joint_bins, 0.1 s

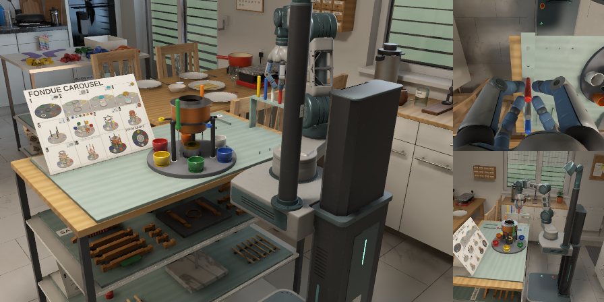R joints 74 -48 4 92 0 84 -71, 416 -307 236, 0 0 -100, 70 71 0, 25, tips 0 -22 158, 22 0 158, 0 22 158, -22 0 158. Torso joints 588. Base. Camera -762 990 673, 70 -60 -39, -65 -76 1

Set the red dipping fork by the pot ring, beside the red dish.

128 128 128 129 128 127 128 28 128 131 128 126 128 128 128 126 128 130 128 128 128 128 128 128
